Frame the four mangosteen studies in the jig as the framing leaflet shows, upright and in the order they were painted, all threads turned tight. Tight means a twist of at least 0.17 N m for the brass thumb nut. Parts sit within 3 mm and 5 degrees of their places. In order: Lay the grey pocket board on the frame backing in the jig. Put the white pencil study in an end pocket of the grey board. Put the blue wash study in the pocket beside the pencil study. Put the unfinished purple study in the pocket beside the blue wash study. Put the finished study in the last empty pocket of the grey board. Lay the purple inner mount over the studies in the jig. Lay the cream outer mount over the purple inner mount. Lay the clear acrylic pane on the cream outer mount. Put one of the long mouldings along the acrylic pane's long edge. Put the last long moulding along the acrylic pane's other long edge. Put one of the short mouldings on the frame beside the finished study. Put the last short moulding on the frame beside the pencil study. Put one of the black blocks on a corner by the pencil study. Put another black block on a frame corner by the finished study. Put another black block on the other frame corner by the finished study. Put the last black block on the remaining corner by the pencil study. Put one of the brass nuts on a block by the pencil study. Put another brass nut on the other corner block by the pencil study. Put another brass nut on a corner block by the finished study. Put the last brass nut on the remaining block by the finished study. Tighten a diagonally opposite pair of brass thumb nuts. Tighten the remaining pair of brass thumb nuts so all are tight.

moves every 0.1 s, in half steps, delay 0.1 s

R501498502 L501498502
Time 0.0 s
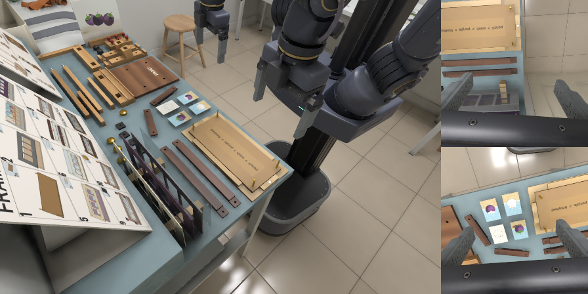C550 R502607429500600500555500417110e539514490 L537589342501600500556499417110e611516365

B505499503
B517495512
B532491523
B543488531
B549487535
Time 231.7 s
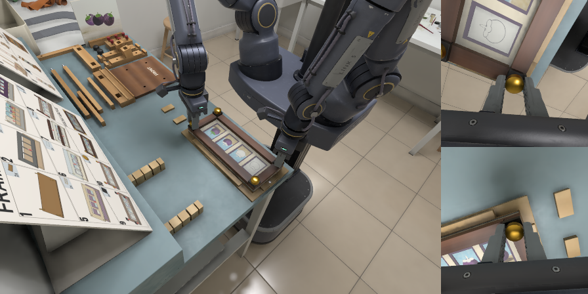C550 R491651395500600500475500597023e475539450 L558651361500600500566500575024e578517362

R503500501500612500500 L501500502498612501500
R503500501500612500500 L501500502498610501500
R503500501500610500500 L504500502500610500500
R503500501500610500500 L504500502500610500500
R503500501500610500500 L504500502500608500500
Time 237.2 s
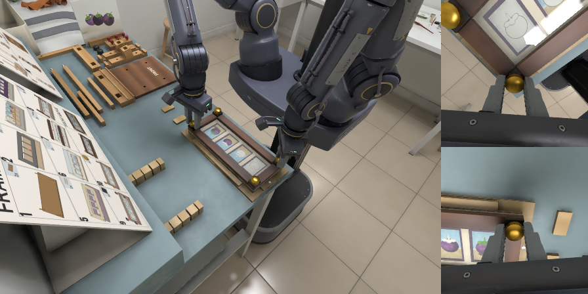C550 R491651395500600500416500555024e470544453 L558651362500600500498500600024e574516369

R503498501500496500500 L502500499500498500500
hold
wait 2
R503500501500546500500 L500500500500546500500
R503500501500594500500 L500500500498594501500
R503500501499612498500 L501500502499612503500
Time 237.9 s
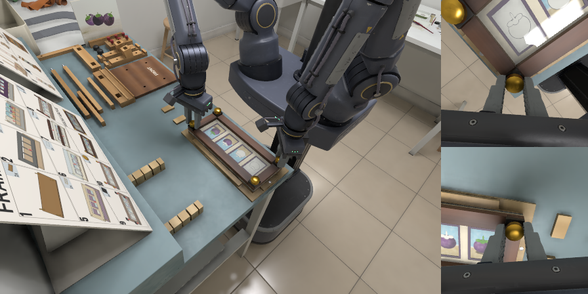C550 R491651395500600500430500571024e472542452 L558651361501600500519500598023e575516367

R503500501499610498500 L501498502501612502500
R503500501500612500500 L501498502500612500500
R503500501500612500500e518484487 L501498502500612500500
R503500501500610500500 L501498502500610500500
R503500501500612500500 L502498503500612500500
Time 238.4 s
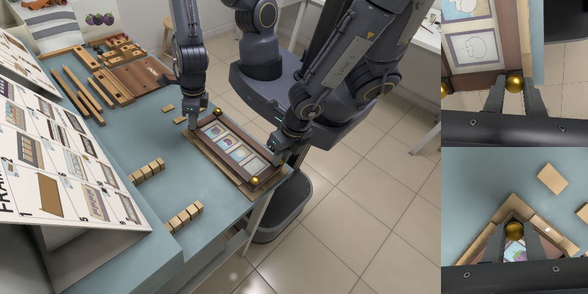C550 R491651395500600500527500596024e478536448 L558651361500600500595500531023e580517360

R503500501500610500500 L502498503500610500500
R503500501500610500500 L504498502500608500500
R503500501500612500500 L504498502500610500500
R503500501500610500500 L504498502500610500500
R503500501500610500500 L504498502500610500500
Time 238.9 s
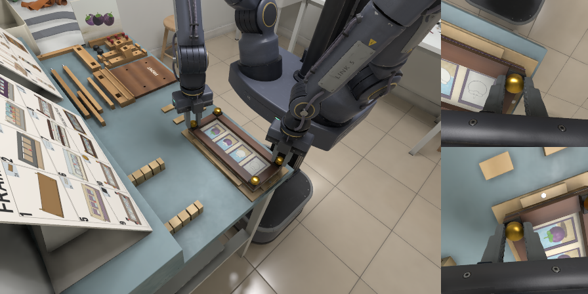C550 R492651395500600500597500525024e485531443 L558651361500600500575500433023e584520352

R503500501500610500500 L504498502500610500500
R501500502500610500500e523488483 L506498501500608500500
R501500502500612500500 L506498501500610500500
R501500502500610500500 L506498501500610500500
R501500502500610500500 L506498501498610501500
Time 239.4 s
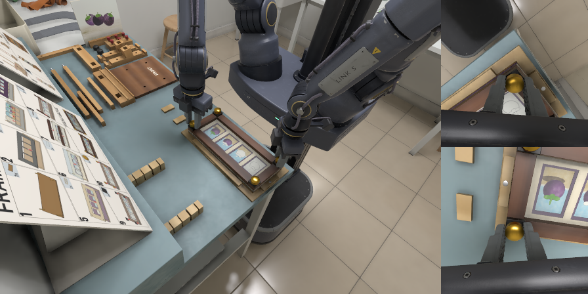C550 R492651395500600500570500428024e493527438 L557651362500600500479500402023e589523345

R501500502500610500500 L506498501498608501500
R501500502500612500500 L504498500497612499500
R501500502500612500500 L504498500497612499500
R501500502500612500500 L504498500497610499500
R501500502500610500500e530494476 L504498500498610501500e515516474
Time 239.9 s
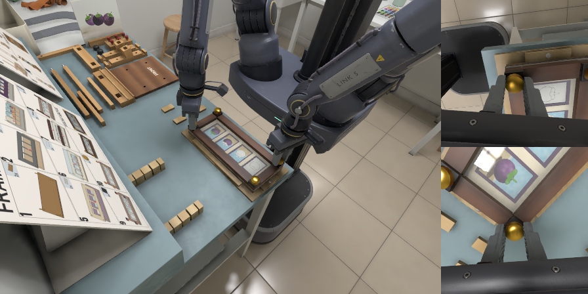C550 R492651395500600500472500404024e502524431 L558651362500600500405500469023e592526340

R501500502501608502500 L503498498500610500500
R501500502501610502500 L503498498500610500500
R501500502500610500510 L503498498498608501510
R501500502500608500500e531500478 L503498501498608501500
R501500502500604500500 L503498501498604501500
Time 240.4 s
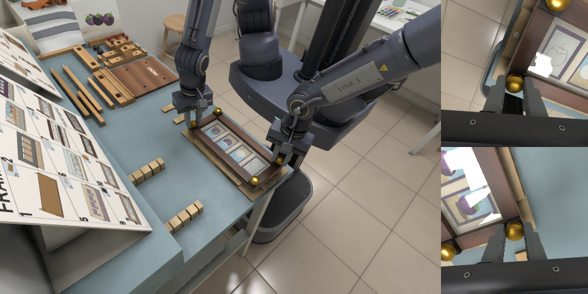C550 R492651395500600500403500475024e511523425 L558652361500600500425500566024e595530334

R500500500500564500500 L503498501498564501500
R500500500500516500500 L501500502500516500500
R501500502500456500500 L501500502500458500500
R502498503500410500500 L499500503500412500500
R502498503501392502500 L500498504502392499500
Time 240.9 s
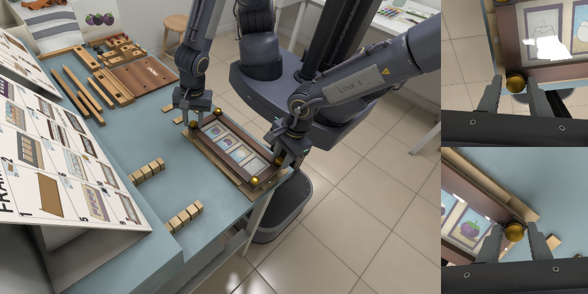C550 R492652395500600500400500490034e511523425 L558652361500600500436500577033e595529335

R501498502500390500500 L501498502502388499500
R501498502500388500500e456504528 L501498502500386500500
R498498501500390500500 L501498502500390500500
R500498500500388500500 L501500502500388500500
R501500502500390500500 L501500502500388500500e490492514
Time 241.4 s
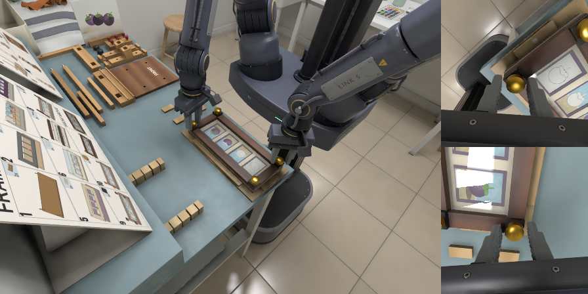C550 R492651395500600500459500409034e501524431 L558651361500600500401500483033e592525340

R501500502500390500500 L501498502502390499500
R501498502500390500500 L501498502502390499500
R501498502500390500500 L501500502500388500500
R501498502500390500500 L501500502500390500500
R501498502500390500500 L501498502502390499500
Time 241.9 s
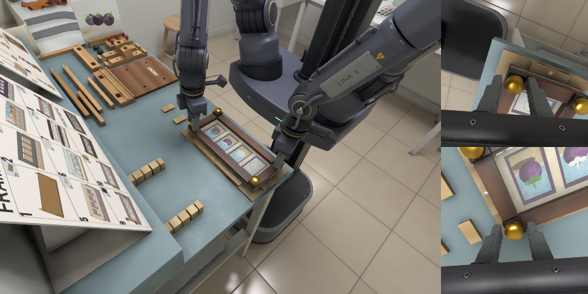C550 R492651395500600500558500419034e493527438 L558651361500600500465500406033e589522345

R501500502500390500500 L501498502502388499500
R501500502500390500500e463522523 L501500502500390500500
R501500502500388500500 L501500502500388500500
R501498502500388500500 L501498502502388499500
R503498501500390500500 L501498502502390499500
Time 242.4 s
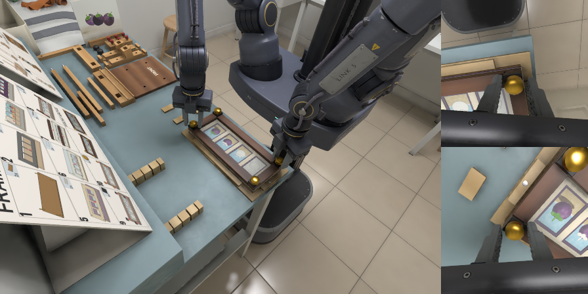C550 R491651395500600500600500510034e484531444 L558651361500600500564500423033e585519352

R503498501500390500500 L501500502500390500500e481492526
R501500502500390500500 L501500502500390500500
R501500502500388500500 L501500502500388500500
R501498502500388500500 L501498502500388500500
R501498502500390500500 L503498501500390500500
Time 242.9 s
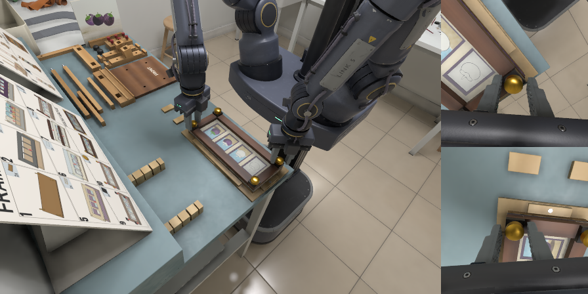C550 R492651395500600500541500591034e477537448 L558651361500600500599500517033e579517361

R503500501498390501500 L503500501500390500500
R502500499498388501500e476526515 L503500501502390499500
R501498502500390500479 L500498500500392500480
R501498502500390500500 L500498500500392500500
R501498502500396500500 L501500502500398500500
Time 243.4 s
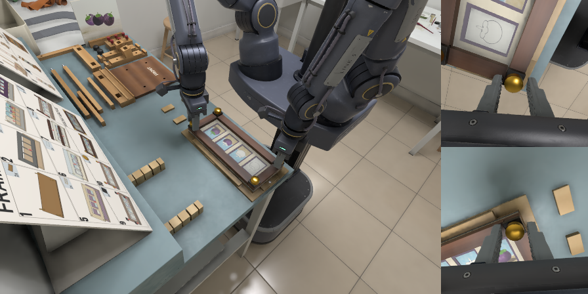C550 R492651395500600500442500581034e471543452 L558651361500600500535500594033e575516368

R502500499500436500500 L503500501500436500500
hold
hold
R502500499498500501500
hold
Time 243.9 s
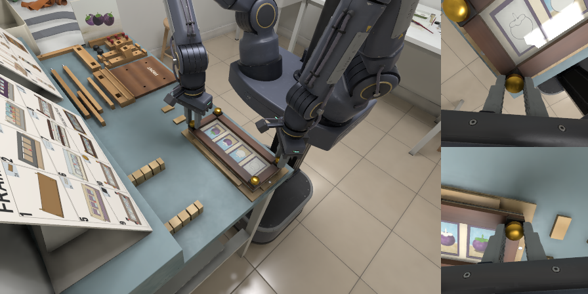C550 R492651395500600500415500553023e470544453 L558651361500600500496500600024e573516370

hold
R501500502500548500500 L503498501500546500500
R501500502500594500500e512486490 L503498501500592500500
R503500501500612500500 L503498501500610500500
R502500499500610500500 L501498502500610500500
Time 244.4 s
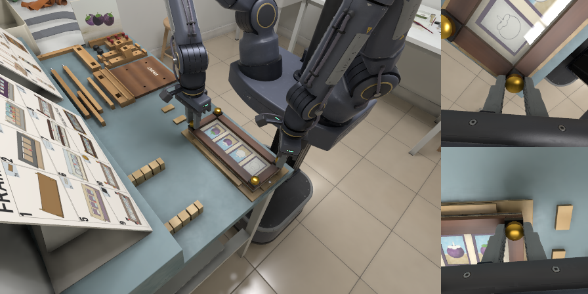C550 R492651395500600500446500584023e473541451 L558651361500600500540500592024e575516367

R502500499500610500500 L502498503498610501500
R502500499500610500500 L501498502498610501500
R502500499500614500500 L501498502500612500500
R502500499500614500500e518484484 L502498503500612500500e525508461
R502500499500614500500 L502498503500612500500
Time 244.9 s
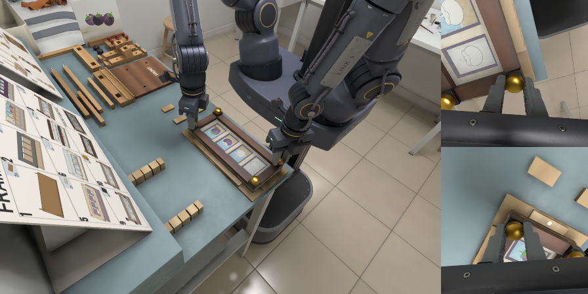C550 R492651395500600500546500589023e479535447 L558651361500600499599500511024e580517360

R502500499500610500500 L504498502500610500500
R502500499500612500500 L504498502500612500500
R502500499500610500500 L504498502500608500500
R502500499500614500500 L504498502500610500500
R502500499500612500500 L504498502500610500500
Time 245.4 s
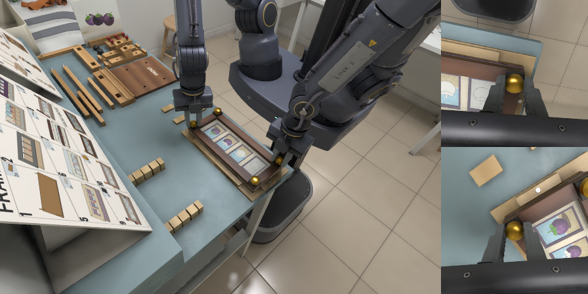C550 R492651395500600500600500504023e486530442 L558651361500600500559500419024e585520351

R500500500498610501500 L504498502500610500500
R500500500498610501500e526488481 L506498501500610500500
R500500500500612500500 L506498501499612498500
R500500500500612500500 L506498501497610499500
R500500500500612500500 L504498500498610501500
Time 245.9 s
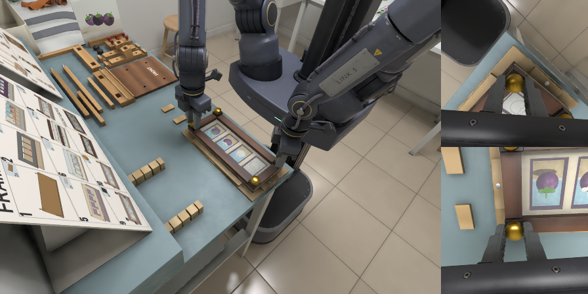C550 R492651395500600500554500416023e494526437 L558651362500600500460500408024e589523344

R500500500500612500500 L504498500500610500500
R500500500500610500500 L504498500497608499500
R501500502501612502500 L504498500497610499500
R501500502501610502500 L504498500497610499500
R501500502500612500500e532496475 L504498500498612501500
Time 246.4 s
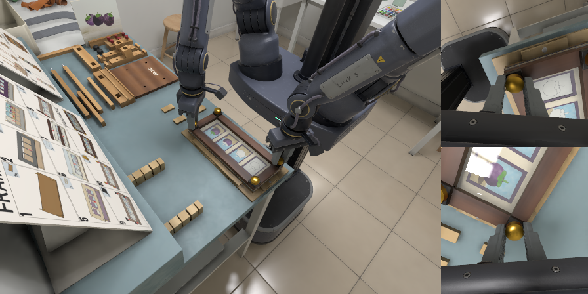C550 R492651395500600500454500411023e504523430 L558651362500600500401500488024e593526339

R501500502500612500500 L504498500500612500500
R501500502500610500510 L504498500500610500510
R501500502500608500500 L502498499498608501500
R501500502500604500500e532502475 L502498499498604501500
R501500502501566502500 L502498499500566500500
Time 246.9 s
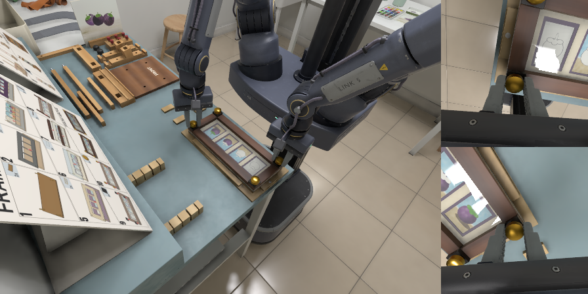C550 R492651395500600499400500495027e513523424 L558652362500600500440500580024e595530334

R501500502501514502500 L503498501500514500500
R501500502500456500500 L502498503500456500500
R501498502500410500500 L501500502500410500500e493494507
R499498503500390500500 L499500503500390500500
R501498502500390500500e456504528 L499500503500390500500
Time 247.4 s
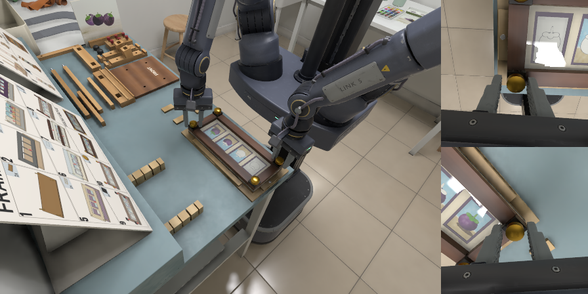C550 R492651395499600500405499470033e509523426 L558652361500600500422500562034e595528336

R501498502500390500500 L501498502502388499500
R501498502500388500500 L501498502502388499500
R501500502500388500500 L501498502500386500500
R501500502500390500500 L501498502500388500500
R501498502500390500500 L501498502502390499500
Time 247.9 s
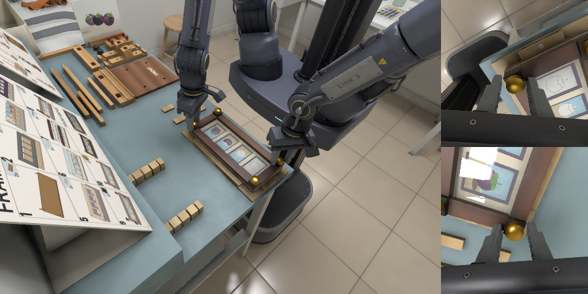C550 R492651395500600500478500402033e499524433 L558651361499600500407500463034e591525341

R501498502500390500500 L501500502502388499500
R500498500500388500500 L501500502500388500500
R501498502500390500500 L501500502500390500500e488492519
R501500502500390500500 L501498502502390499500
R501500502500388500500 L501498502502388499500
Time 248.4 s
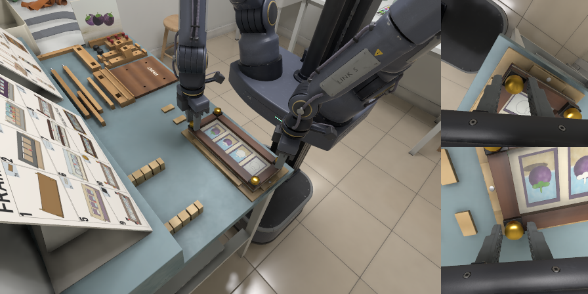C550 R492651395500600500573500432033e490528439 L558651361500600500485500401034e588522346

R501498502500388500500e464520522 L501498502500388500500
R501498502500390500500 L501500502500390500500
R501500502500392500500 L501500502502390499500
R503500501500390500500 L501500502502388499500
R503498501498390501500 L501500502500390500500
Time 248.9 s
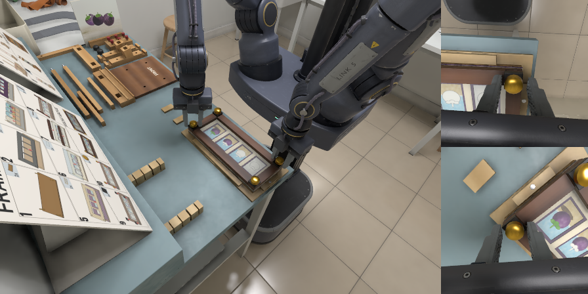C550 R492651395500600500596500529033e482533445 L558651361500600500578500438034e583519354

R501498502498388501500 L501498502500388500500
R501500502501386502500 L501498502500388500500e485494526
R500500500500390500500 L501500502500392500500
R502498499500388500500 L503500501502390499500
R501498502500390500500e475524516 L501498502500390500500
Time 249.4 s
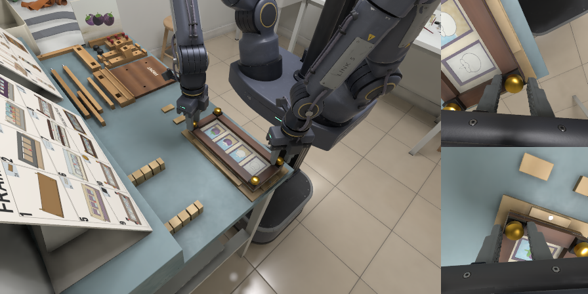C550 R491651395500600500522500597033e476538449 L558651361500600500593500536034e578517362

R503500501498388501500 L503498501500388500500
R501500502498392501480 L501500502500392500479
R503498501500388500500 L500500500500390500500
R501498502500394500500 L502500499500396500500
R501500502500436500500 L503498501500438500500
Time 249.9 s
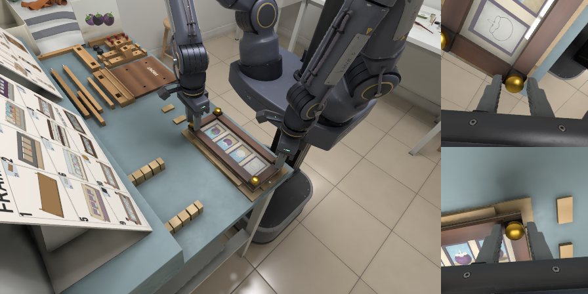C550 R492651395500600500427500568033e470544453 L558651361500600500515500599034e573516370

L503498501500478500500
hold
R500498500500500500500
hold
hold
R501498502501546502500e504496495 L501498502500546500500
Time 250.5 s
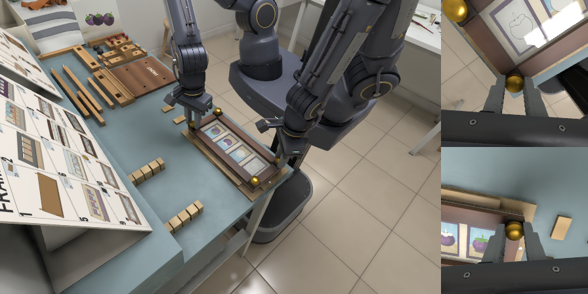C550 R492651395501600500415500553023e470544453 L558651361500600500496500600023e573516370

R501498502501594502500 L501498502500594500500
R503498501500610500500 L501498502500610500500
R503498501500612500500 L501498502498612501500
R503498501500610500500 L502498503499610503500
R503498501500612500500e518482484 L502498503501612502500e523504465
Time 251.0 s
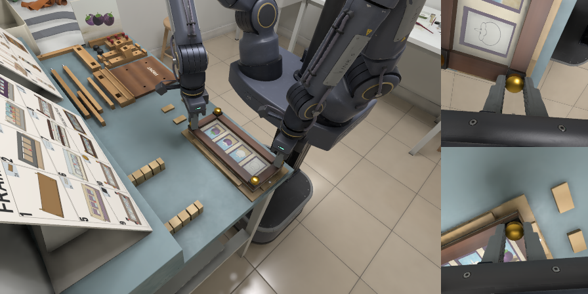C550 R491651395500600500485500599023e475539450 L558651361500600500574500568023e577517365

R503498501500612500500 L501498502500610500500
R503498501500612500500 L504498502500610500500
R502498499500610500500 L504498502500610500500
R502498499500608500500 L504498502500610500500e523510465
R502498499500612500500 L504498502500612500500
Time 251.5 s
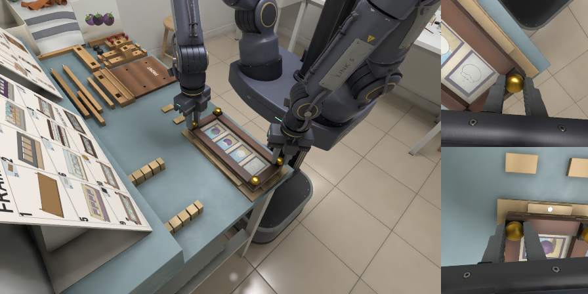C550 R491651395500600500578500563023e481533446 L558651361500600500596500470023e582518356

R503498501500614500500 L504498502500612500500
R503498501500612500500 L504498502500610500500
R503498501500610500500e521488485 L504498502498608501500
R503498501500610500500 L506498501498608501500
R501498502499612498500 L506498501500612500500
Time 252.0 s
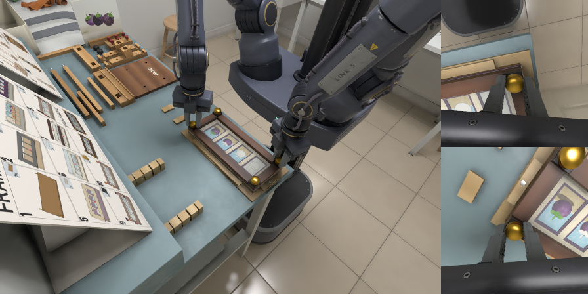C550 R492651395500600500593500464023e488529441 L557651361499600500522500403023e587521348

R501498502499612498500 L506498501499612498500
R500498500500610500500 L506498501499610498500
R500498500500612500500 L504498500497612499500
R501498502500612500500 L504498500498612501500
R501498502500610500500 L504498500498610501500
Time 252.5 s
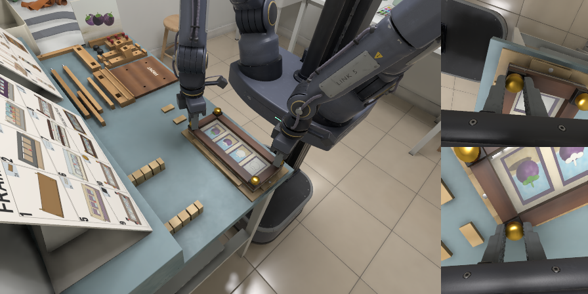C550 R492651395500600500515500401023e497525435 L558652362500600500426500433023e591524342

R501498502500612500500 L504498500497610499500
R501498502500612500500 L504498500497612499500e516516476
R501498502501610502500 L504498500498610501500
R501498502501612502500 L504498500500610500500
R501498502500612500510e530498476 L504498500498612501510
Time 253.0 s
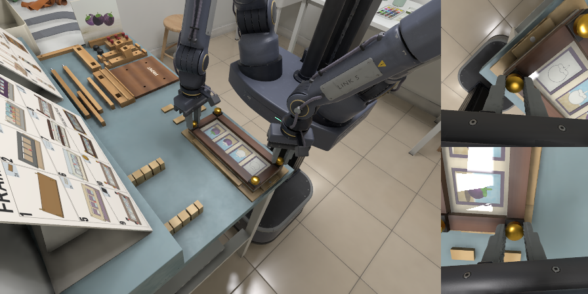C550 R492651395500600500422500438023e507523428 L558652362500600500404500530023e594528336

R500498500500612500500 L503498501498612501500
R500498500500604500500 L503498501499604498500
R501498502500562500500 L503498501499564498500
R502500503500514500500 L501498502500516500500
R502500503500456500500 L499498503500458500500
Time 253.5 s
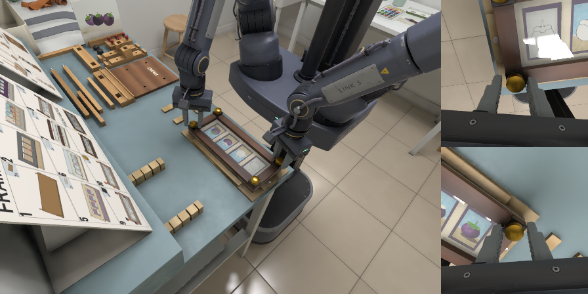C550 R492651395500600500401500513033e513523424 L558651361500600500456500590033e596530333

R501500502500412500500 L501500502500412500500
R499498503500394500500e462502526 L501500502500392500500
R501498502500390500500 L501498502500390500500
R501498502500390500500 L501498502500390500500
R501498502500388500500 L501498502500388500500
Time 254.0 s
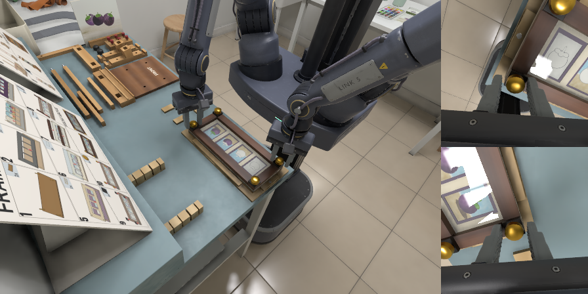C550 R492651395500600500425500434033e504523430 L558651361500600500403500525033e593527338

R501500502500390500500 L501498502500390500500
R501500502500390500500e459510525 L499500503500390500500e491492513
R501498502500388500500 L501500502502388499500
R500498500500390500500 L501498502502388499500
R501498502500392500500 L501498502500390500500
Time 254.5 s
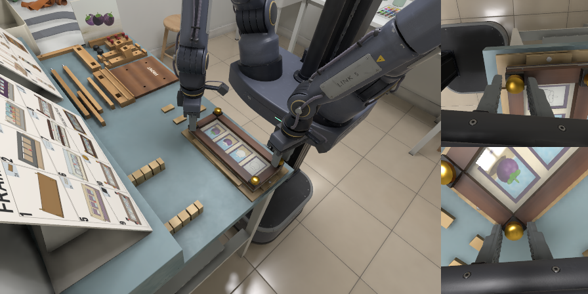C550 R492651395500600500520500402033e495526436 L558651361500600500429500429033e591524343

R501500502500388500500 L502500503500388500500
R501500502500390500500 L501500502500390500500
R501500502500390500500 L501498502500388500500
R501498502500388500500 L501498502500388500500
R501498502500390500500e464520522 L501500502502390499500
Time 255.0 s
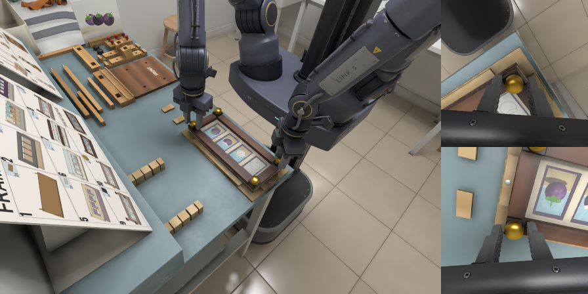C550 R492651395500600500595500468033e487530442 L558651361500600500527500404033e586520350

R501498502500390500500 L501500502502390499500
R501500502500390500500 L501500502500390500500e484492524
R503500501500390500500 L501498502500390500500
R503498501500388500500 L503498501500388500500
R501498502500390500500 L500500500500390500500
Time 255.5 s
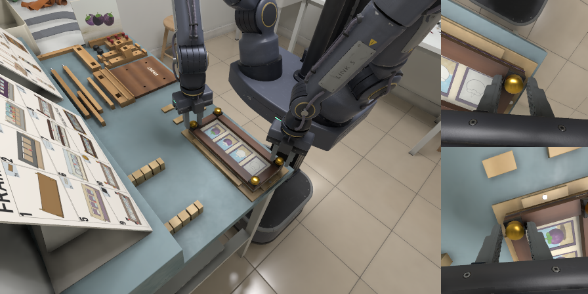C550 R492651395500600500575500566033e479535447 L558651361500600500597500475033e582518357

R501500502500388500500 L501500502500388500500
R500500500500388500500 L501498502500388500500
R501498502498392501500 L503498501500392500500
R501498502498390501500e476524518 L503500501500390500500
R503498501500388500480 L501500502500388500480
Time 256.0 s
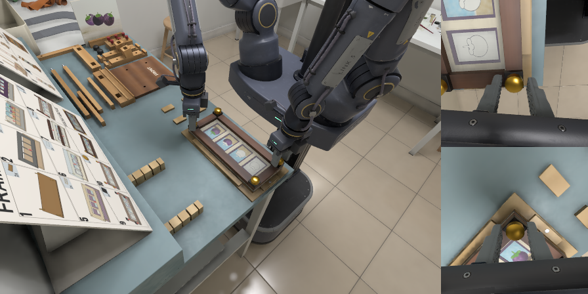C550 R492651395500600500480500598033e473541451 L558651361500600500570500572033e576516366

R501500502500390500500 L501500502500392500500
R500500500500396500500 L503498501500400500500
R503498501500436500500 L503498501500436500500
R503498501500478500500
hold
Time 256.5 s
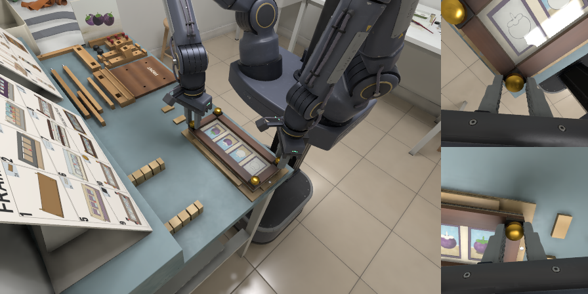C550 R492651395500600500415500553023e469545453 L558651362500600500496500600024e573516371

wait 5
L500500500
hold
hold
R501498502500546500500 L500502500501546502500
R501498502500594500500e514484492 L500502500499592503500
